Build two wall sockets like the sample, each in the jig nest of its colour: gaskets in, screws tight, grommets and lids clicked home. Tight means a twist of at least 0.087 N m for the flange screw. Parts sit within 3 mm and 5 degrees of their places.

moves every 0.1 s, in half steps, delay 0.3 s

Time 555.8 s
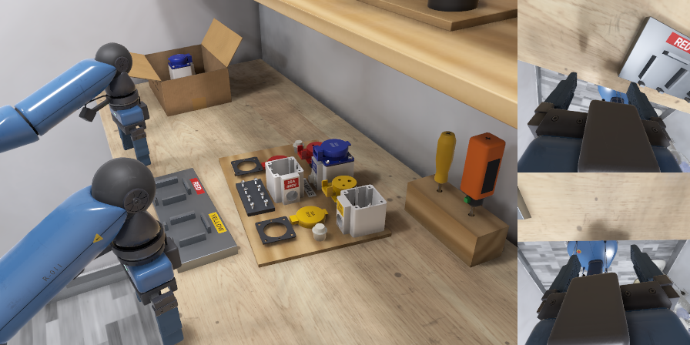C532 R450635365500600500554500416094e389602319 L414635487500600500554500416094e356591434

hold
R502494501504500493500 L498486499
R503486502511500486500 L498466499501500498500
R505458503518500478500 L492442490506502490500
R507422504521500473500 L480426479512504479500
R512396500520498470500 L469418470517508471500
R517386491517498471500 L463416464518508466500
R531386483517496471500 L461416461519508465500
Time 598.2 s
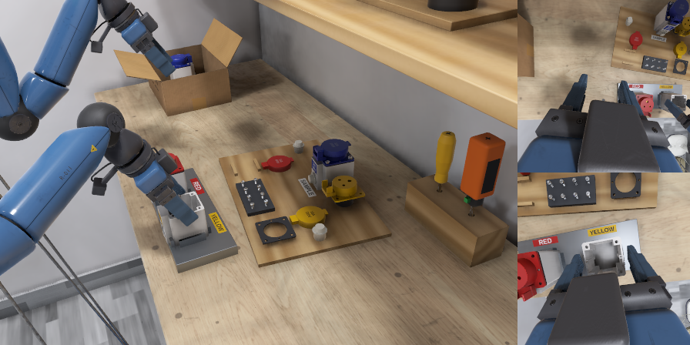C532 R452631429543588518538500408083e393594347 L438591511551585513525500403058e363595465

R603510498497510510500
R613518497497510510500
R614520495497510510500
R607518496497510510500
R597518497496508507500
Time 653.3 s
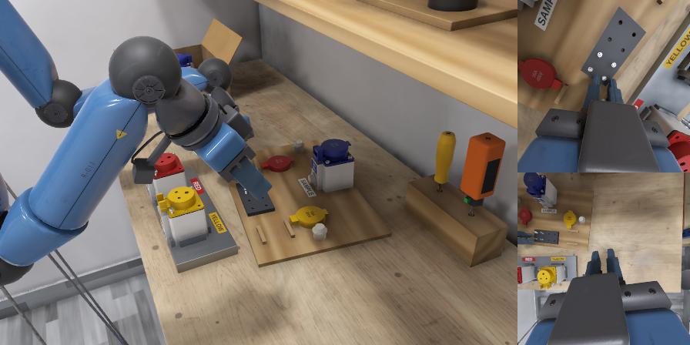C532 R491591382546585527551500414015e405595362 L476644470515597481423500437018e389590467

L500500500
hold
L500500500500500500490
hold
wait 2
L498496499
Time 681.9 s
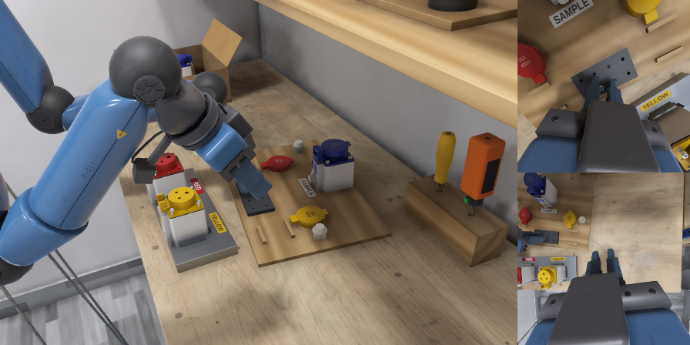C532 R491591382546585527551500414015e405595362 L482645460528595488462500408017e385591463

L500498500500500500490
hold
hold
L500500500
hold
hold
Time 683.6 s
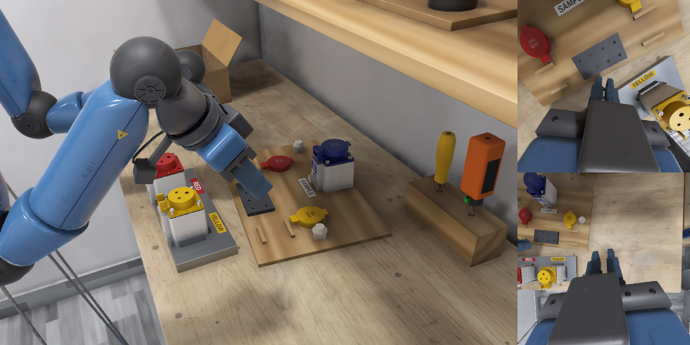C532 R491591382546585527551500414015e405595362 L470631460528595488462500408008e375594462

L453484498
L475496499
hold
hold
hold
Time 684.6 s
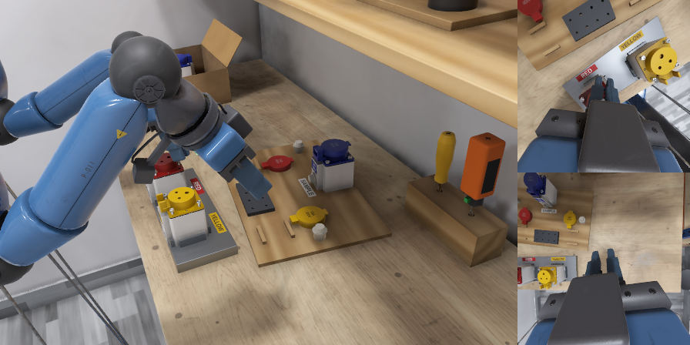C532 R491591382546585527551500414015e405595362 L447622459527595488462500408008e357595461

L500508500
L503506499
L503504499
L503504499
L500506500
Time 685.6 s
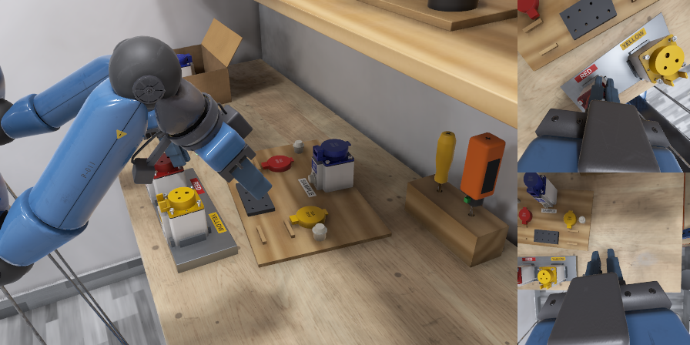C532 R491591382546585527551500414015e405595362 L447625459527595488462500408008e356595461

L498500499
hold
hold
hold
L498500499500500500507
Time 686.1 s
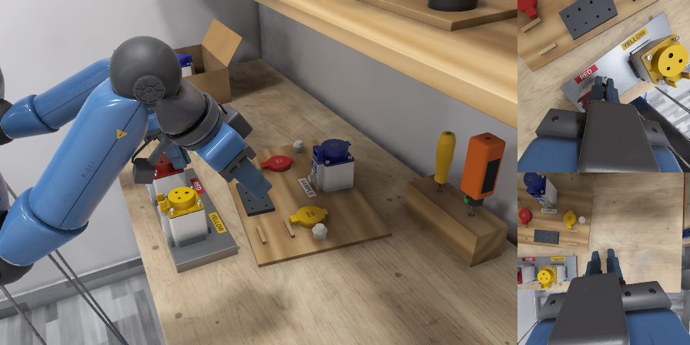C532 R491591382546585527551500414015e405595362 L447627459528595488461500408008e355595461

hold
hold
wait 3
L501492503500498500500
L501474510499496497500
L501454526500492496500
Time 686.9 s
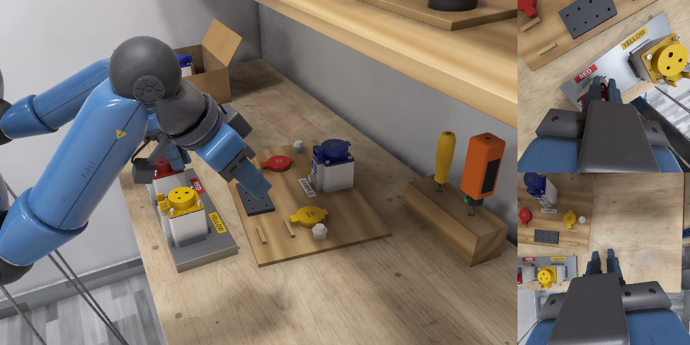C532 R490591382546585527551500414015e405595362 L447627459528595488461500408015e355595461

L501438554499482490500
L503430578499474486500
L503428590500470484500
L502426592498470483500
L501424593498470483500
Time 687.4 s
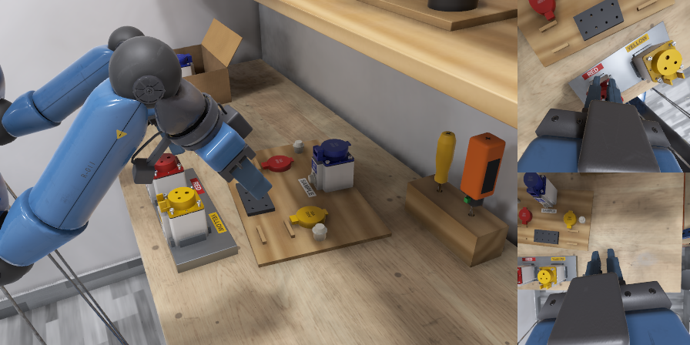C532 R491591382546585527551500414015e405595362 L447618465532594490469501405015e356595461

L502424594501468482500
L503424593501468482500
L502426592498470483500
L501428589498470483500
L500438579501474487500
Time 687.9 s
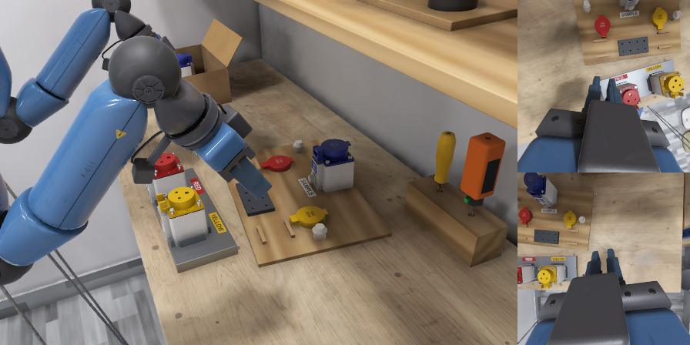C532 R490591382546585527551500414015e405595362 L448597490549587501497503400015e362595463

L500452558502480489500
L499468537500488493500
L500484516499494497500
hold
hold
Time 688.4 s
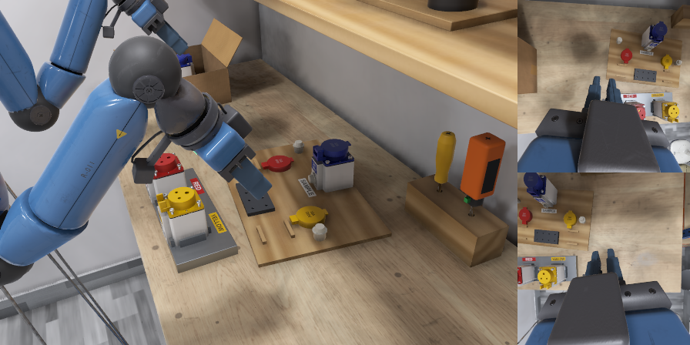C532 R491591382546585527551500414015e405595362 L448579512559580514522501403015e373593472

L500500500
hold
hold
hold
L500502500
hold
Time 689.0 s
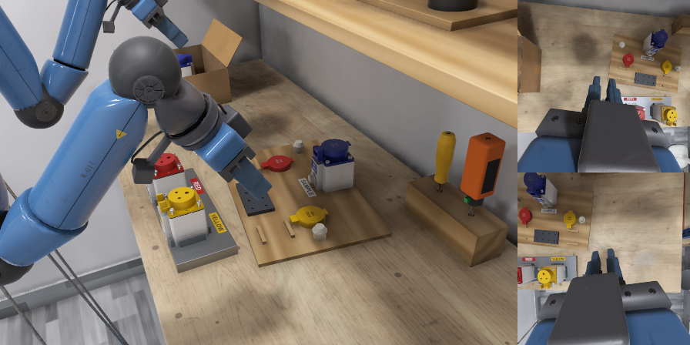C532 R490591382546585527551500414015e405595362 L448578514559579515525500403015e374593474

hold
hold
R500504500 L500504500
R500514500e500514500 L500514500e498514499
R500528500e502530501 L500526500e502530501
R500538500e500540500 L498538499e500540500
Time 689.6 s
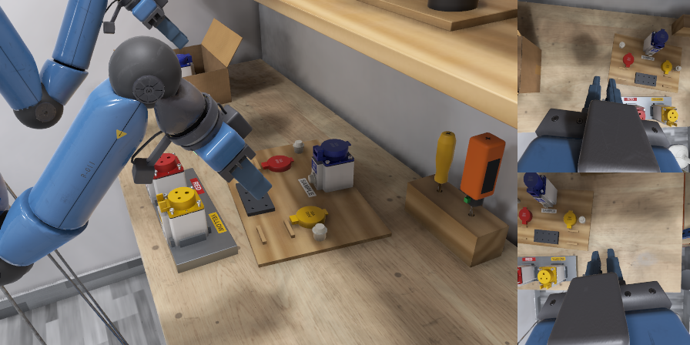C532 R491591382546585527551500414015e405595362 L448578514559579515525500403015e374593473

R500548500e494542499 L500548500e494542494
R500552500e491542499 L500552500e491544492
R500544500e496542500 L500544500e495542497
R498538499e500540500 L500538500e500540500
R498538499e500540500 L500538500e500540500
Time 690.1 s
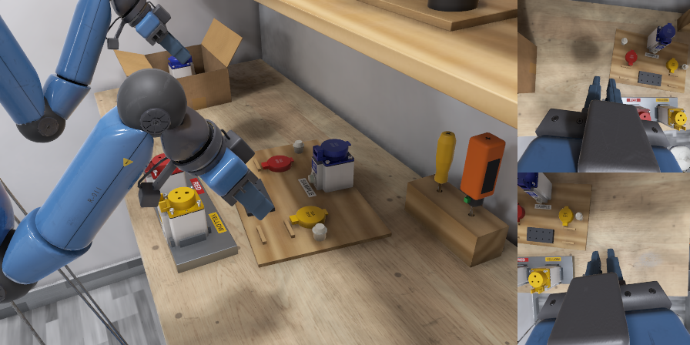C532 R491601382546585527551500414015e404603362 L448588514559579515525500403015e373601473

R500538500e502540501 L500536500e502540501
R500536500e503540499 L500536500e502540501
R500538500e502540501 L500538500e500540500
R500540500e500540500 L500540500e498540499
R500538500e500540500 L500538500e500540500
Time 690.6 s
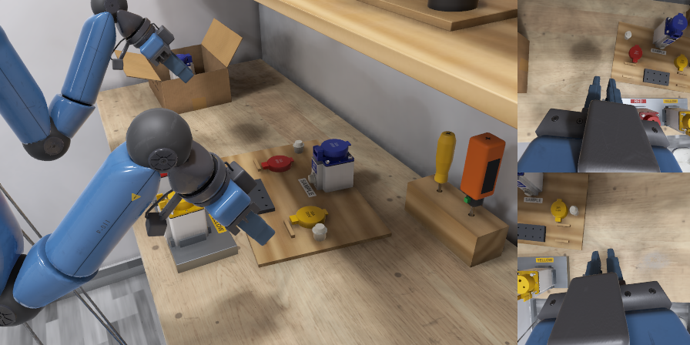C532 R491612382546585527551500414015e403614362 L448599514559579515525500403015e372612472

R500538500e500540500 L500538500e498540499
R500538500e500540500 L500538500e500540500
R500536500e503540499 L498536499e502540501
R498528499e511540502 L500528500e508538507
R500514500e511528502 L499514502e508526507
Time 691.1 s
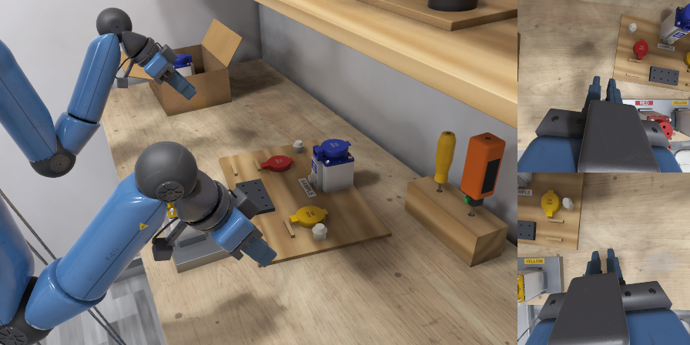C532 R491623382546585527551500414015e403625362 L448610514559579515525500403015e372623472

R500504500
L500500500
hold
hold
hold
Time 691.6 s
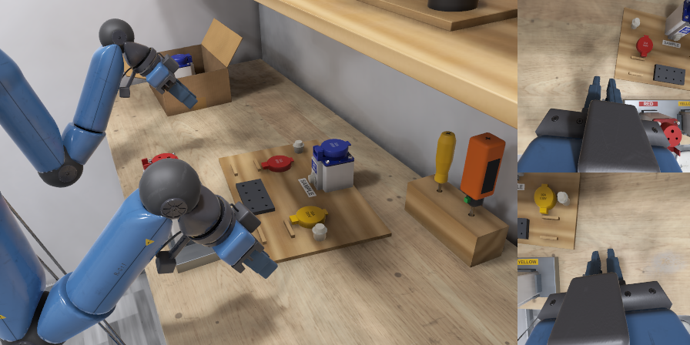C532 R491628382546585527551500414015e405633362 L448615515559579515525500403015e374631474

R521490508501502498540
R545478515503504495540
R568466522503506490540
R584456526504508489540
R594450530507510488540
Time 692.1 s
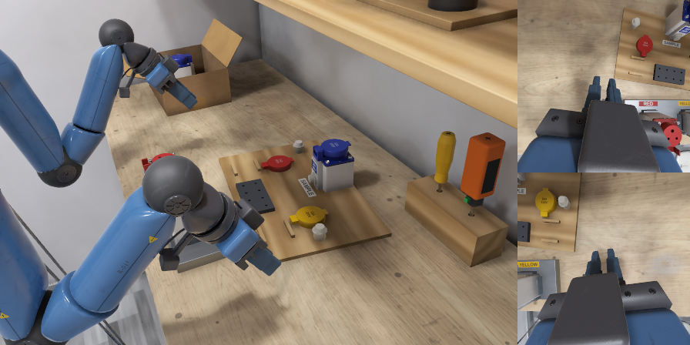C532 R494627383547584527550500413015e407632362 L448615515559579515525500403015e374630473

R597448529507510488540
R598448530504510489500
R597454532502510492500
R598468535499508502500
R599482537496504511500
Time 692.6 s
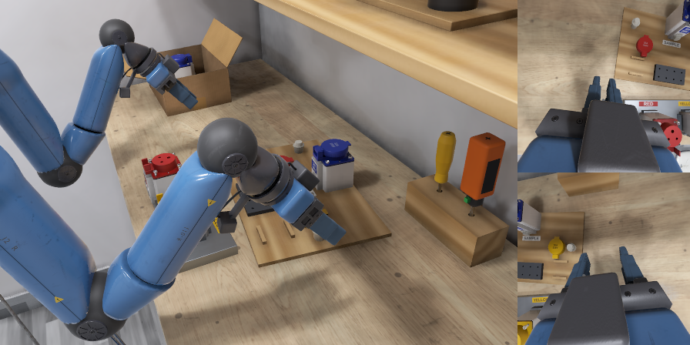C532 R518614390557577527542500409064e428628366 L448615515559579515525500403015e374630473

R599492537492502521500
R599500537489500526500
R598502539490500522500
R597502541494500515500
R594502537496500507500
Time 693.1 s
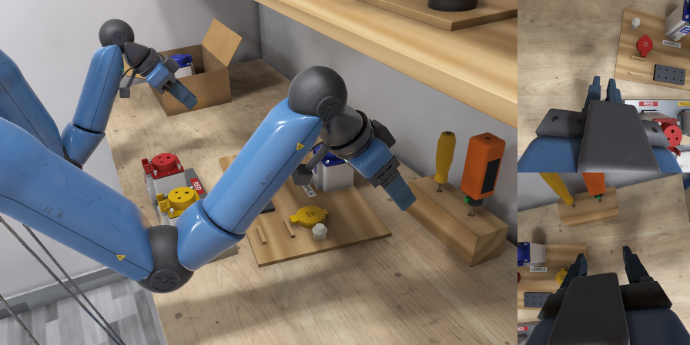C532 R545608401551584521538500408068e454614374 L448615515559579515525500403015e374630473

R586500535
R565500527
R544500516
R521500508
R506500501
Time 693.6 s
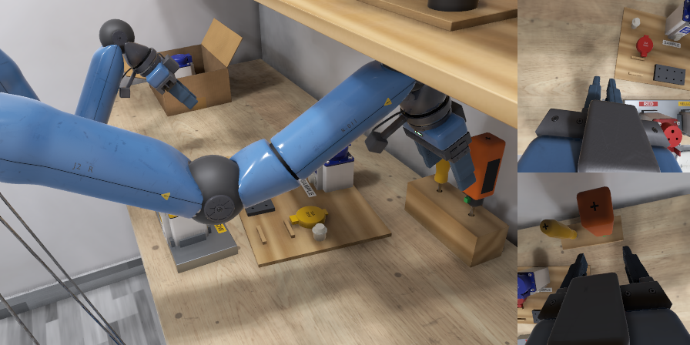C532 R570608411542589517538499408068e474590382 L448615515559579515525500403015e374630473

hold
hold
hold
R516506505
R531512511
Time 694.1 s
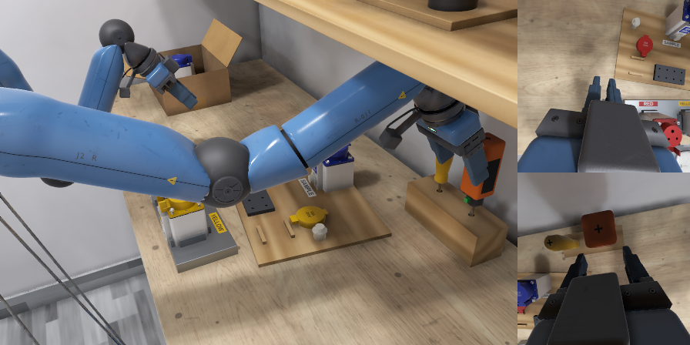C532 R574608413542589517538499408068e477584383 L448615515559579515525500403015e374630473

R543516514499502502500
R549518515
R540514514
R527510509
R514504504
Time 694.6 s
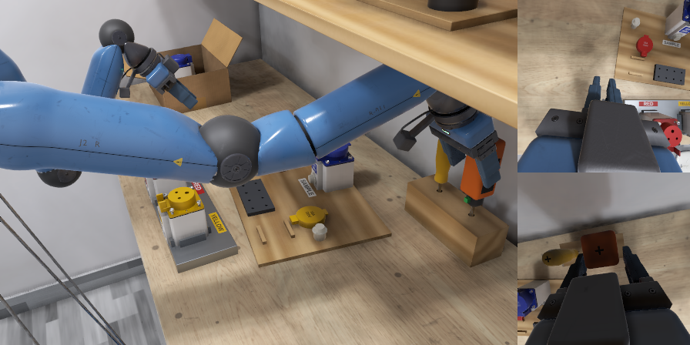C532 R582612415542589516537499407068e481577384 L448615515559579515525500403015e374630473

hold
hold
hold
R500500500500500500463
hold
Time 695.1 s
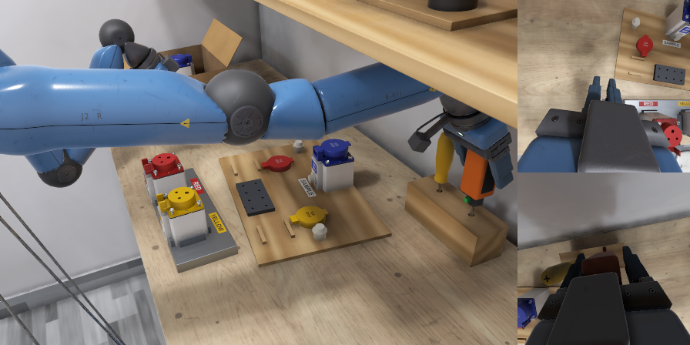C532 R587613417542589516537499407068e486562386 L448615515559579515525500403015e374630473

hold
hold
hold
hold
R500496500501500498500
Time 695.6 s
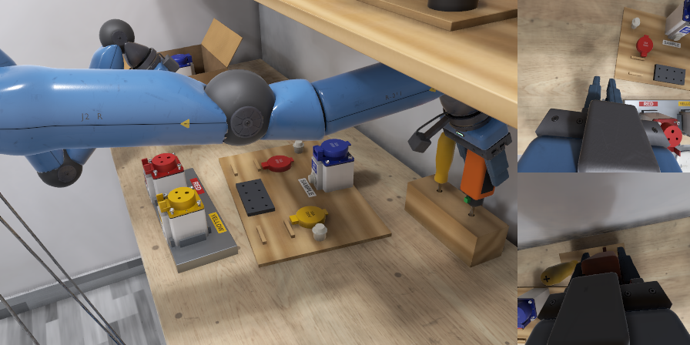C532 R587614417542589516537499407047e485562386 L448615515559579515525500403015e374630473

R495484497503502495500
R490470494506502490500
R485462494505502487500
R482452494506500485500
R479450492506500482500
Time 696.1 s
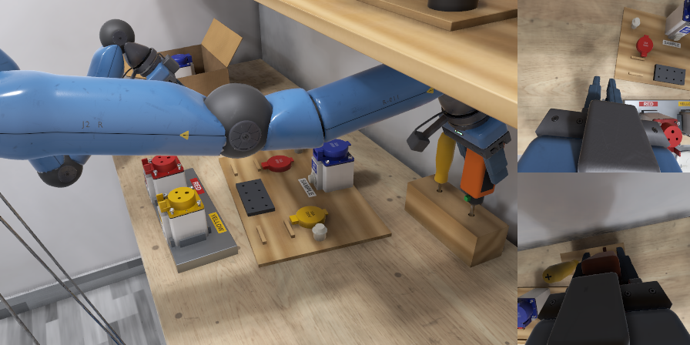C532 R586612417544588517537500407046e484566385 L448615515559579515525500403015e374630473

R473460491508500479500
R471468490509500477500
R469474489510500476500
R474470489508500479500
R482460492504500486500
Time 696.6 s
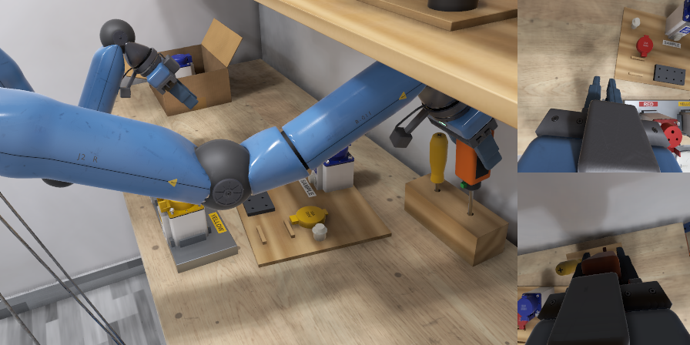C532 R581603414557579522536500407046e477585383 L448615515559579515525500403015e374630473

R489470496
R497484501
R488496497
R466498487
R443498475
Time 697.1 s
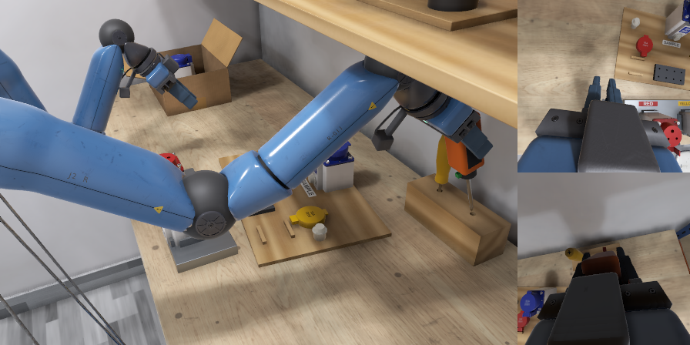C532 R576596412566571526536500407046e471595380 L448615514559579515525500403015e374630473

R423496469
R414498465
R414498465
R415500466500500500500
R415500466
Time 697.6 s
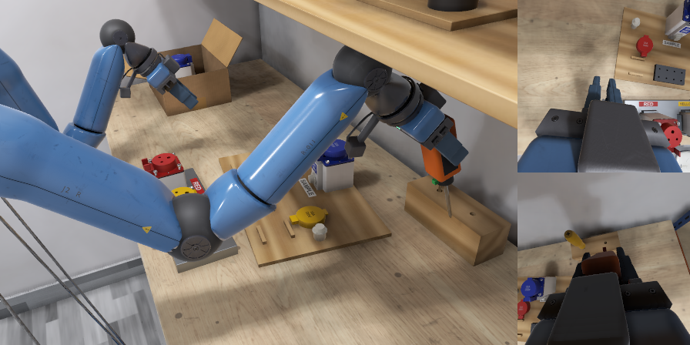C532 R563596407566571526536500407046e465603378 L448615515559579515525500403015e374630473

R414500468
R413500470
R419510492498496503500
R429528530495492509500
R445534554494490510500
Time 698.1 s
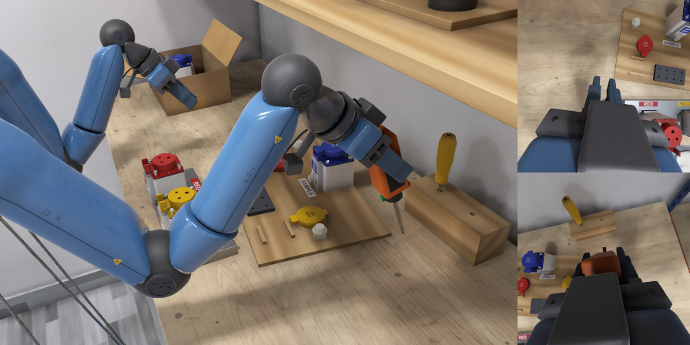C532 R539596398566571526536500407046e452615373 L448615515559579515525500403015e374630473

R463528550495492509500
R479516532497494505500
R490506513
R497500501
hold
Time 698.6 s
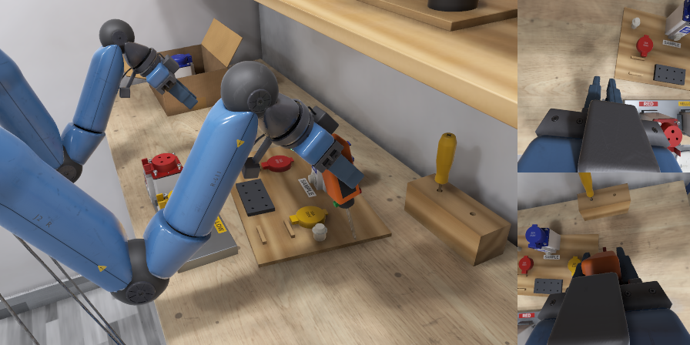C532 R524603406560576527542499409046e443621375 L448615515559579515525500403015e374630473

hold
B497500500
B487500500
B474500500
R489492496500500500500 L490494497501500498500 B460500500
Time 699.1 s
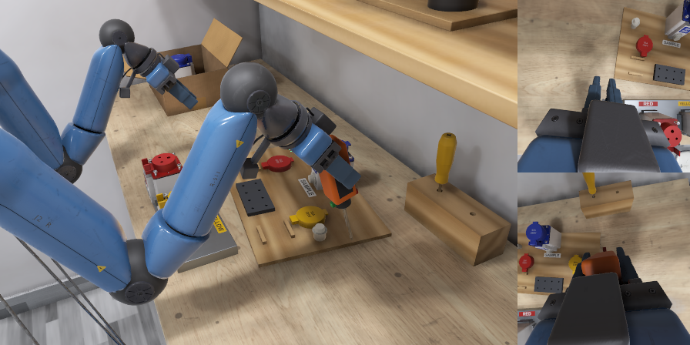C532 R524603407559576527543499410046e442621375 L448615514559579515525500403015e374630473

B450500501
B443500501
B440500500
L500500500 B440500500
B444500501
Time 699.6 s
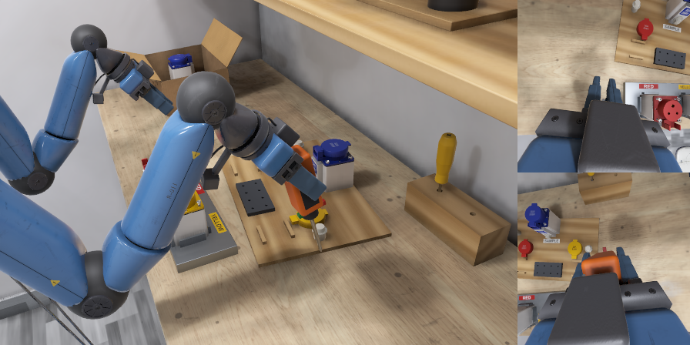C532 R506603400559577527543499410046e428621370 L430615508559579515525500403015e359631467

B451500501
B460500500
B472500500
B485500500
hold
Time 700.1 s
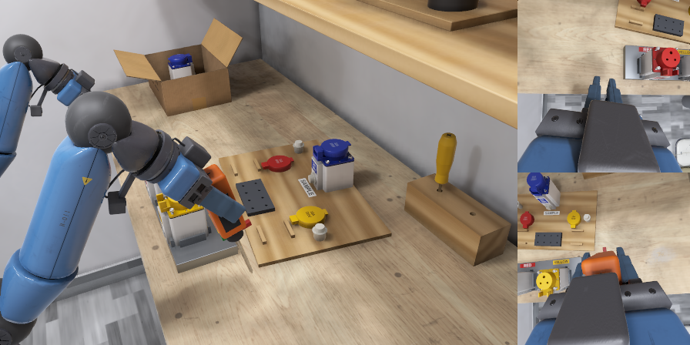C532 R477603388559576527543499410046e398621358 L401615496560579516525500403015e329631455

hold
hold
R500498500
hold
hold
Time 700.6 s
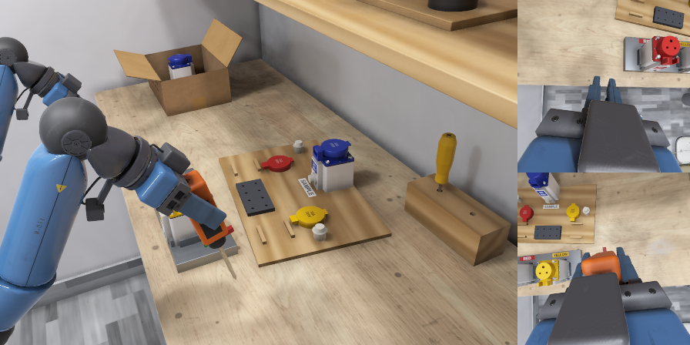C532 R473603386559577527543499410046e391621355 L397616494559579515525500403015e322631452

hold
hold
hold
hold
R498494499 L498496499
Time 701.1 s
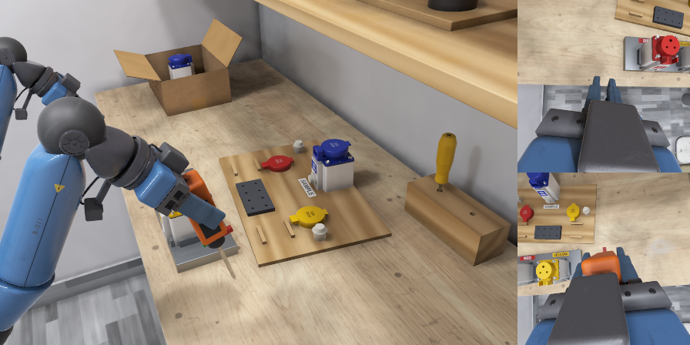C532 R472603386559576527543499410046e391621355 L396615493560579516525500403015e322631452

R497484498e500488500 L497486498e500488500
R497470498e500474500 L498472499e498474499
R498460499e500462500 L500462500e500462500
R499452502e505456503 L499454502e504458505
R499448502e508454502 L499450502e506458506
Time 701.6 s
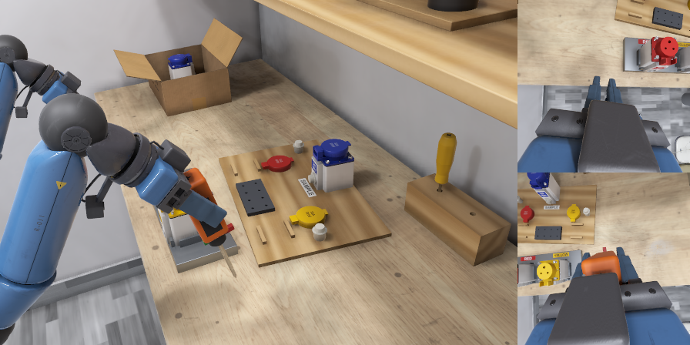C532 R473601386559576527543499410046e391620355 L396613493559579516525500403015e322630452

R498450499e506456501 L498450499e504458505
R498454499e502458501 L498456499e502460501
R498456499e500460500 L498460499e500460500
R498460499e498460499 L498462499e497460498
R498460499e498460499 L498462499e497460498
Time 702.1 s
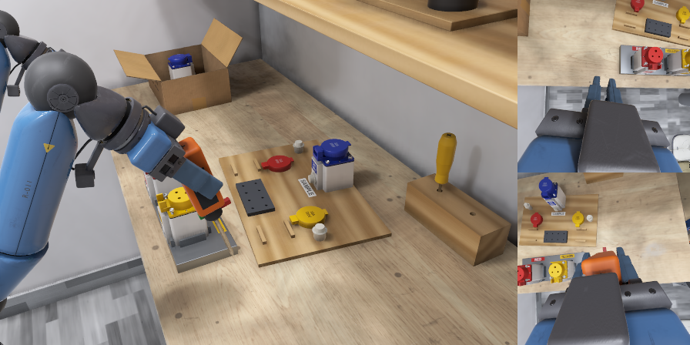C532 R473589386559576527543499410046e392608355 L396600494560579516525500403015e323618453

R498456499e500458500 L500460500e500460500
R497456501e500458500 L500460500e500460500
R499458502e500460500 L500460500e500460500
R500458500e500460500 L497458501e500460500
R498458499e500460500 L497458501e500460500
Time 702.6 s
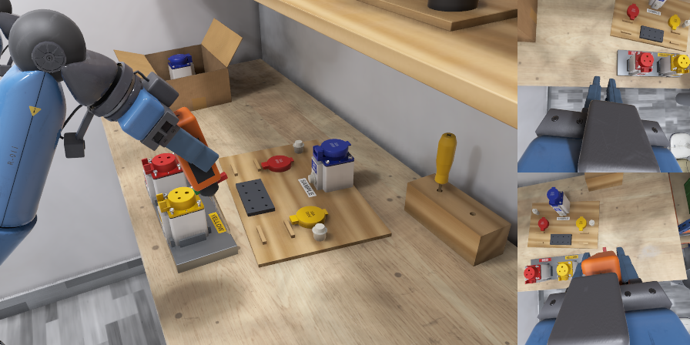C532 R473577386559576527543499410046e392597355 L396589494559579516525500403015e323607453

R498462499e498462499 L498464499e497460498
R498470499e492466498 L498474499e489464491
R498484499e492480498 L500486500e491476492
L500494500
hold
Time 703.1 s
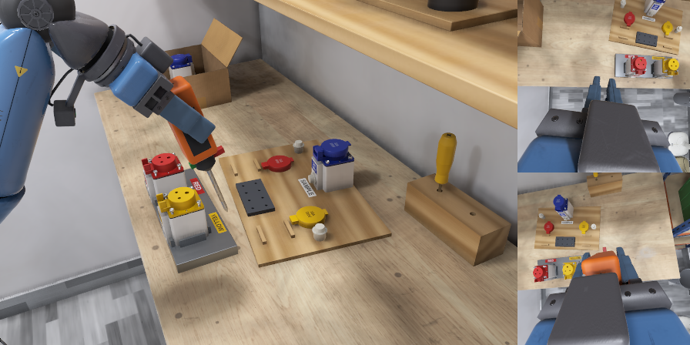C532 R473567386559576527543499410046e392586355 L396579494559579515525500403015e323596453

hold
hold
R495498504
R486506520499496502500
R474518540497492505500
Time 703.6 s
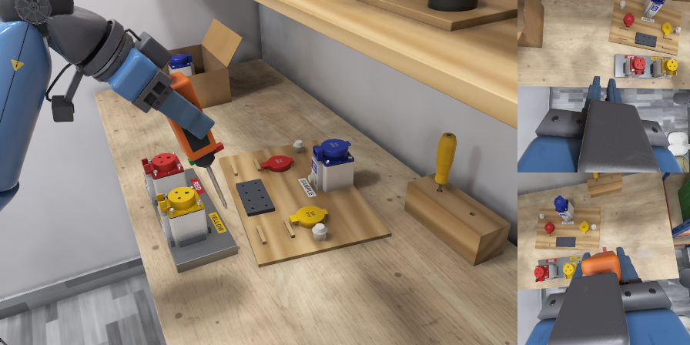C532 R473566386559576527543499410046e391584354 L396578494559579515525500403015e322593452

R461530563494488510500
R451540580493486512500
R444546590492484514500
R442546591494484515500
R445544586494484515500
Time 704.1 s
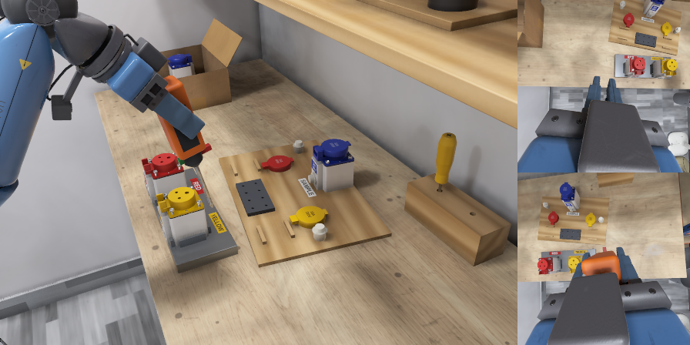C532 R466572396553580528549498413046e388585357 L396578493559579516525500403015e322593452

R450540577495484513500
R462530557495488509500
R477522535497494505500
R488510516
hold
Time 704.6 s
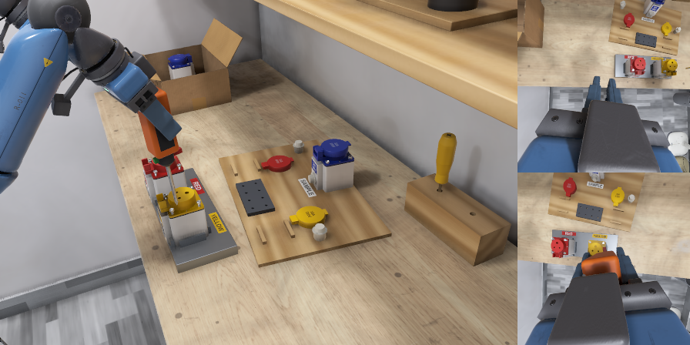C532 R452584420538588529561499421046e382585365 L396578494559579516525500403015e322593452

hold
hold
hold
hold
hold
